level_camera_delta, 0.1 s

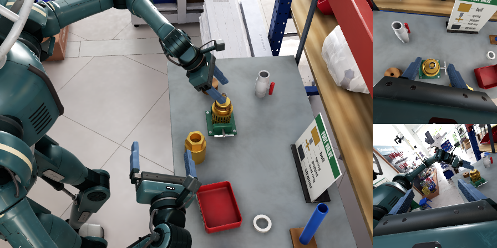R -47 756 504, -11 7 99, 92 38 8, 110. L 112 909 826, 62 78 -9, -14 1 -99, 66. Camera 1071, 1 79 61, 100 -1 0

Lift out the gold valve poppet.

R500500500 L502509501499500500492
